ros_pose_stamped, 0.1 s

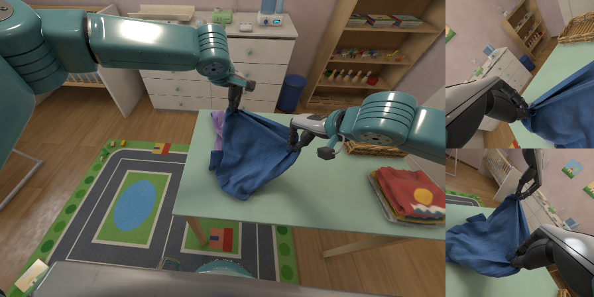R 457 -169 997, 4 2 -100, 89 45 4, 0, tips 15 38 126, 21 52 126, 4 54 127. L 571 11 1037, 0 0 -100, -95 30 0, 0, tips 15 -40 125, 22 -53 126, 5 -50 126. Base. Camera 136 6 1376, 61 5 -79, 9 -100 0
right_pose: {position: {x: 0.4573, y: -0.1689, z: 0.9967}, orientation: {x: 0.523, y: 0.852, z: 0.018, w: 0.013}}
right_gripper: {position: 0.0000}
right_thumb: {thumb_x: 0.0151, thumb_y: 0.0384, thumb_z: 0.1261}
right_index: {index_x: 0.0209, index_y: 0.0523, index_z: 0.1262}
right_middle: {middle_x: 0.0039, middle_y: 0.0537, middle_z: 0.1267}
left_pose: {position: {x: 0.5705, y: 0.0107, z: 1.0372}, orientation: {x: 0.591, y: -0.806, z: 0.001, w: 0.002}}
left_gripper: {position: 0.0000}
left_thumb: {thumb_x: 0.0150, thumb_y: -0.0396, thumb_z: 0.1252}
left_index: {index_x: 0.0223, index_y: -0.0529, index_z: 0.1259}
left_middle: {middle_x: 0.0045, middle_y: -0.0504, middle_z: 0.1255}
base: {forward: 0.0000, left: 0.0000, turn_left: 0.000}

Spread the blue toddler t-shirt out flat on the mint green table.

right_pose: {position: {x: 0.4656, y: -0.1863, z: 1.0187}, orientation: {x: 0.497, y: 0.868, z: 0.010, w: 0.008}}
right_thumb: {thumb_x: 0.0169, thumb_y: 0.0640, thumb_z: 0.1162}
right_index: {index_x: 0.0195, index_y: 0.0369, index_z: 0.1201}
right_middle: {middle_x: 0.0046, middle_y: 0.0441, middle_z: 0.1221}
left_pose: {position: {x: 0.5551, y: 0.0156, z: 1.0472}, orientation: {x: 0.605, y: -0.796, z: -0.002, w: 0.000}}
left_thumb: {thumb_x: 0.0175, thumb_y: -0.0608, thumb_z: 0.1168}
left_index: {index_x: 0.0201, index_y: -0.0396, index_z: 0.1202}
left_middle: {middle_x: 0.0049, middle_y: -0.0432, middle_z: 0.1219}
